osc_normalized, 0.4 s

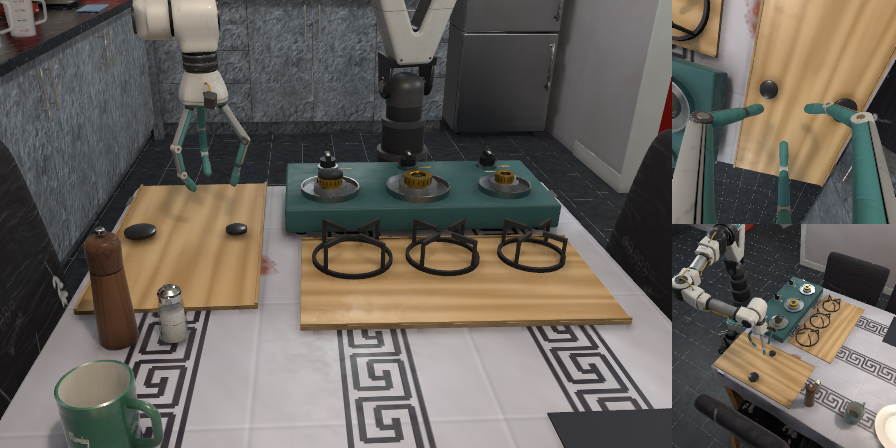R 425 -580 110, 0 1 -100, -47 -88 0, 71, tips 0 -42 200, 36 21 199, -36 21 199. Base. Camera 1538 -694 549, -86 28 -44, 31 95 1

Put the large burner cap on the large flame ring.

[-0.022, -0.603, -0.232, -0.003, -0.003, 0.155, 0.19, 0.000, 0.000, 0.000, 0.000, 0.000, 0.000, 0.000, 0.000, 0.000, 0.000, 0.000, 0.000]
